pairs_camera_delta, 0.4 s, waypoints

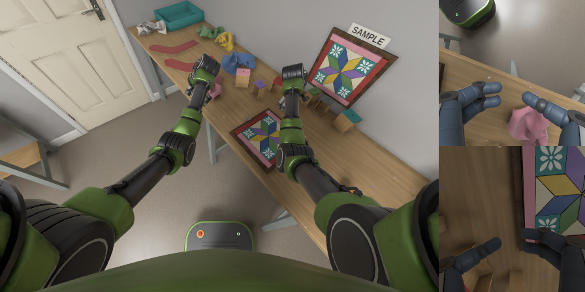R 350 -206 877, 0 51 86, -80 51 -30, 29, tips 0 -24 130, 12 22 131, -12 22 131. L -102 -230 864, 0 50 87, -81 -51 29, 29, tips 0 23 129, 12 -23 131, -12 -23 131. Base. Head 0 60. Camera 747, 0 -50 -87

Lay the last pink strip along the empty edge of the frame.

R: position x=+18 y=-92 z=+5 rotation rx=+0.5 ry=+0.0 rz=+0.0 thumb thumb_x=+0 thumb_y=+0 thumb_z=+0 index index_x=+0 index_y=+0 index_z=+0 middle middle_x=+0 middle_y=+0 middle_z=+0 | L: position x=+0 y=+0 z=+0 grip=+1 thumb thumb_x=+0 thumb_y=+0 thumb_z=+0 index index_x=+0 index_y=+0 index_z=+0 middle middle_x=+0 middle_y=+0 middle_z=+0 | base forward=+0 left=+0 turn_left=+0.0 | head pan=+0.2 tilt=+0.0
